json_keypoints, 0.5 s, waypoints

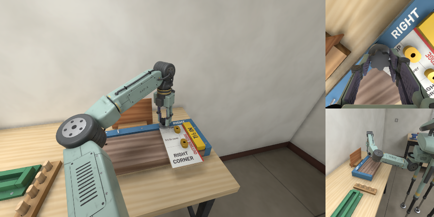R 743 -193 108, 0 0 -100, -78 -63 0, 39. Base. Camera 242 -27 492, 82 -26 -52, -30 -95 0
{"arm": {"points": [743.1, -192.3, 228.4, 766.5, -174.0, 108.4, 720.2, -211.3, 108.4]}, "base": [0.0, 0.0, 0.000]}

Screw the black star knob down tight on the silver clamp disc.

{"arm": {"points": [742.3, -191.8, 228.5, 769.9, -169.0, 108.5, 715.3, -215.5, 108.5]}}
